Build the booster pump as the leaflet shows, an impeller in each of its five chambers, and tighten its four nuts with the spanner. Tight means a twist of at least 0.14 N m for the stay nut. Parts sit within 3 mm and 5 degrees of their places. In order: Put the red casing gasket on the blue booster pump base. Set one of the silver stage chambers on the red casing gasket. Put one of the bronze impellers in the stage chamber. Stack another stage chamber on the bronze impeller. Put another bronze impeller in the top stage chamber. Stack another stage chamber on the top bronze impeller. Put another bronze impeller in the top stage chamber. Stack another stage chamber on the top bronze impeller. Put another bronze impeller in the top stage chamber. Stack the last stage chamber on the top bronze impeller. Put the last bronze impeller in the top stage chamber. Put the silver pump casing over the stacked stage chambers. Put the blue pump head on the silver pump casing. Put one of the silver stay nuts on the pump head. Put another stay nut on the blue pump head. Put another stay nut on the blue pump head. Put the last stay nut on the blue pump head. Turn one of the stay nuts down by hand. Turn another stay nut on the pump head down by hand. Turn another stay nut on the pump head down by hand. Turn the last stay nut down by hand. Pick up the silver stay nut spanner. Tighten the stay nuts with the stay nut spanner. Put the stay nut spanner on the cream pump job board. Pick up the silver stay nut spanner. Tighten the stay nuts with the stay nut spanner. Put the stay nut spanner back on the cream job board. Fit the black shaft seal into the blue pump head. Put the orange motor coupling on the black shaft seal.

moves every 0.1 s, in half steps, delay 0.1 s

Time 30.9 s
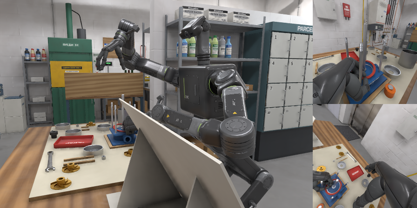C509 R450501514506600495423501436096t515488623i521606624m504606625r487607622l472604602e464489603 L473572498482571568597524501000t518464606i519446608m507456568r490459560l478460555e559551408

Li500499500
Lt500502500i500498500
Lt500503501i500497500
hold
Lt500503500
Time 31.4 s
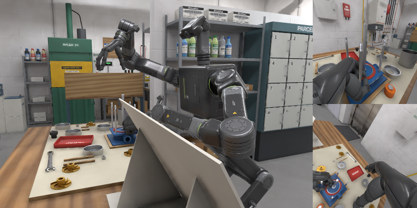C509 R450501514506600495423501436096t515488623i521606624m504606625r487607622l472604602e464489603 L473572498482571568597524501001t518466606i519444608m507456568r490459560l478460555e559551408

Li500499500
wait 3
Rm500499500 Lt499501501
Ri498500500m500485500r500492501l500498501
Ri496500500m500453485r500462496l502480507
Ri495500500m501445465r502437471l505448498
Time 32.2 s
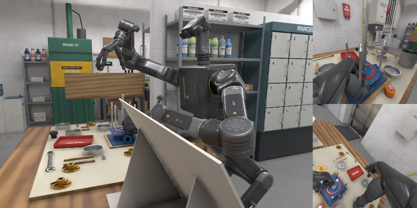C509 R450501514506600495423501436096t515488623i520606624m504597625r487602622l472603603e464489603 L473572498482571568597524501004t518468606i519443608m507456568r490459560l478460555e559551408

Rm502457453r502446450l507438471
Ri498500500m502482464r502472451l505458452
Rr501495472
Rm501499494l501500484
Rr500501497l501500498
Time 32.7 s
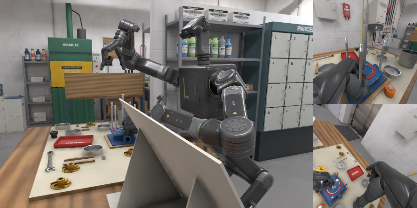C509 R450501514506600495423501436072t515488623i516605624m506544576r490540568l478539563e464489603 L473572498482571568597524501004t518468606i519443608m507456568r490459560l478460555e559551408

R500500506t500505501i500495501l500500497 L501492502
R496504518497500499500t500511501i500489501r500500499 L501480502
R492520532494500496500t500512501i500489501 L501454502t499500501
R486542545489500493500t500513500i500488500 L503428501t500498500i500498500m500500503r500500502l500500502
R483566555483500489500t500512500i500487500 L503404501t500497500i499498500m500500505r500502503l501501503e476450487
